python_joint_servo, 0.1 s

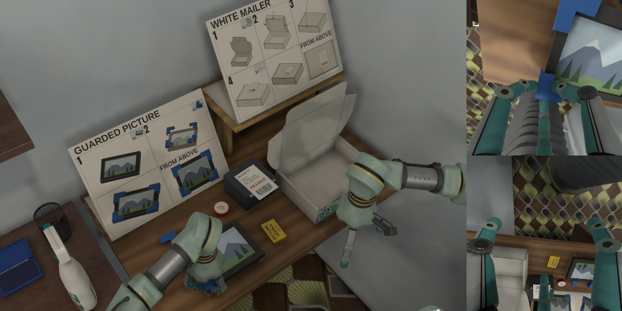R joints 99 27 -84 102 -122 121 125, 473 -95 1042, 0 0 -100, 0 100 0, 142, tips 0 -82 147, 71 41 147, -71 41 147. L joints 78 49 -76 106 -137 120 -8, 482 264 928, 0 0 -100, 92 -38 0, 24, tips 0 20 146, 17 -10 146, -18 -11 146. Torso joints 357. Base. Camera -89 325 2056, 65 -15 -75, -23 -97 0
right.servo_j([1.727, 0.470, -1.467, 1.785, -2.126, 2.117, 2.179])
right.gripper.move(0.142)
right.move_thumb(0.000, -0.082, 0.147)
right.move_index(0.071, 0.041, 0.147)
right.move_middle(-0.071, 0.041, 0.147)
left.servo_j([1.366, 0.860, -1.321, 1.854, -2.386, 2.089, -0.135])
left.gripper.move(0.024)
left.move_thumb(0.000, 0.020, 0.146)
left.move_index(0.017, -0.010, 0.146)
left.move_middle(-0.018, -0.011, 0.146)
torso.move(0.357)
base.move(0.000, 0.000, 0.000)

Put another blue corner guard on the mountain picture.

left.servo_j([1.355, 0.860, -1.325, 1.852, -2.387, 2.075, -0.147])
left.gripper.move(0.009)
left.move_thumb(0.000, 0.008, 0.141)
left.move_index(0.002, 0.001, 0.138)
left.move_middle(-0.003, -0.003, 0.139)
